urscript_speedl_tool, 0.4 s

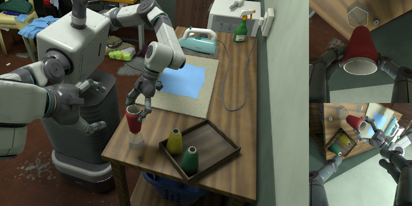R -148 423 450, 46 65 61, -11 -64 76, 74, tips 0 -46 146, 12 45 147, -12 45 147. L -74 616 622, -37 87 -34, 59 -7 -81, 48, tips 0 34 145, 12 -31 147, -12 -31 147. Camera 800, 0 67 74, 100 0 0

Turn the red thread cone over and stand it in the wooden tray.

speedl(in_tool([-0.038, 0.015, 0.013, -0.41, -0.21, -0.12]), a=5) # right
rq_move(105) # right
set_thumb([0.000, 0.000, 0.000]) # right
set_index([0.000, 0.000, 0.000]) # right
set_middle([0.000, 0.000, 0.000]) # right
speedl(in_tool([-0.045, 0.029, -0.105, -0.36, -0.53, 0.28]), a=5) # left
rq_move(188) # left
set_thumb([0.000, 0.000, 0.000]) # left
set_index([0.000, 0.000, 0.000]) # left
set_middle([0.000, 0.000, 0.000]) # left
